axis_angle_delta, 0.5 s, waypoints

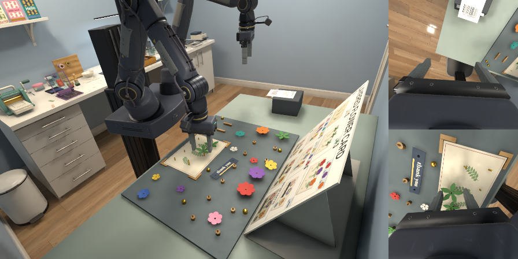R 394 -317 50, 0 0 -100, -100 -2 0, 50. L 469 162 228, 0 0 -100, 0 -100 0, 110. Base. Camera 653 -888 522, -37 76 -53, 92 36 -13

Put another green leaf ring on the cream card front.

right position: 0.0 0.0 -1.3; gripper: 4.8
left position: 0.0 0.0 0.0
base: 0.0 0.0 0.0
